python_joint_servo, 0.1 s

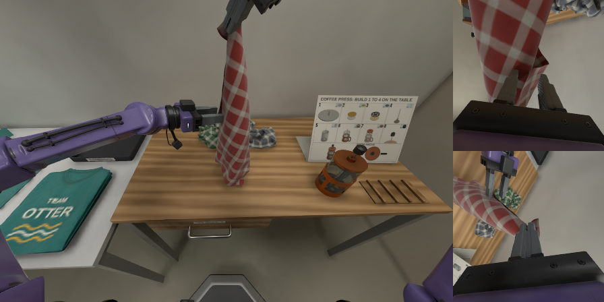R joints 148 19 80 67 -30 -93 120, 520 -11 1372, 60 37 -71, 39 64 66, 2. L joints 118 54 71 110 -27 -16 -39, 561 34 1140, 45 -87 -20, 89 46 0, 38. Torso joints 684. Base. Head 0 45. Camera 131 0 1404, 71 0 -71, 0 -100 0
right.servo_j([2.587, 0.330, 1.401, 1.170, -0.530, -1.617, 2.090])
right.gripper.move(0.002)
left.servo_j([2.067, 0.946, 1.235, 1.926, -0.474, -0.281, -0.688])
left.gripper.move(0.038)
torso.move(0.684)
base.move(0.000, 0.000, 0.000)
head.move(0.001, 0.787)

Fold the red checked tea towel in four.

right.servo_j([2.587, 0.331, 1.401, 1.170, -0.531, -1.617, 2.089])
right.gripper.move(0.001)
head.move(0.003, 0.786)
